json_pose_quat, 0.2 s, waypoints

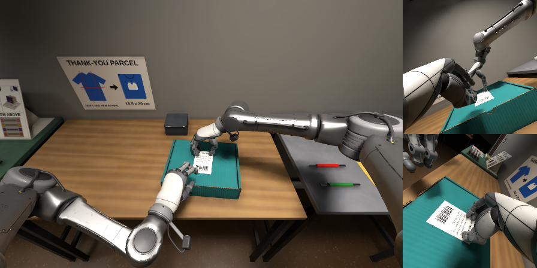R 624 -13 896, -4 2 -100, 15 99 2, 37, tips 14 24 134, 25 77 136, 7 77 135, -11 77 131. L 461 30 954, 68 -36 -64, -66 8 -75, 23, tips 15 -31 134, 26 -70 135, 7 -71 135, -11 -43 71. Base. Head 0 42. Camera 139 0 1444, 74 0 -67, 0 -100 0
{"right": {"position": [0.624, -0.013, 0.896], "rotation": [0.022, -0.074, -0.997, -0.010], "gripper": 0.037, "thumb": [0.014, 0.024, 0.134], "index": [0.025, 0.077, 0.136], "middle": [0.007, 0.077, 0.135], "ring": [-0.011, 0.077, 0.131]}, "left": {"position": [0.461, 0.030, 0.954], "rotation": [0.173, -0.555, 0.715, -0.389], "gripper": 0.023, "thumb": [0.015, -0.031, 0.134], "index": [0.026, -0.070, 0.135], "middle": [0.007, -0.071, 0.135], "ring": [-0.011, -0.043, 0.071]}, "base": [0.000, 0.000, 0.000], "head": [-0.002, 0.732]}

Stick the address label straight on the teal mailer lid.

{"right": {"position": [0.622, -0.018, 0.926], "rotation": [0.026, -0.079, -0.997, -0.011], "gripper": 0.036, "thumb": [0.015, 0.025, 0.134]}, "left": {"position": [0.464, 0.049, 0.966], "gripper": 0.031, "thumb": [0.014, -0.026, 0.134], "index": [0.026, -0.075, 0.135], "middle": [0.007, -0.075, 0.135], "ring": [-0.011, -0.044, 0.071]}}
